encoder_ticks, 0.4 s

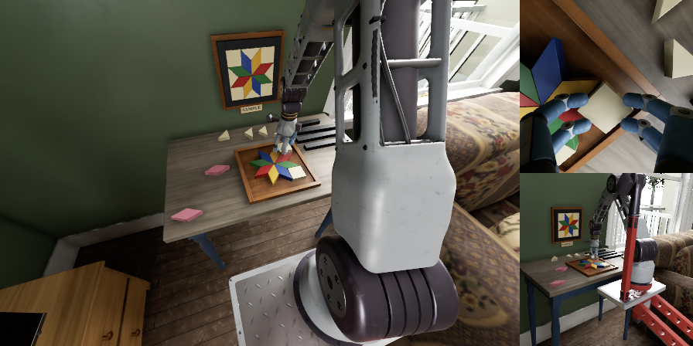R joints 11 36 109 0 35 34, 818 -102 37, 0 0 -100, 70 -71 0, 43, tips 20 -30 132, 18 29 131, -18 27 131, -18 -29 131. Torso joints 354. Camera 305 167 541, 62 -19 -76, -29 -96 0
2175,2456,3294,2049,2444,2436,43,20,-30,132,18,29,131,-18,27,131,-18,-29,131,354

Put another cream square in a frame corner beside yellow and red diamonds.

2173,2461,3300,2049,2432,2438,29,19,-16,126,19,7,122,-17,6,121,-17,-6,121,354
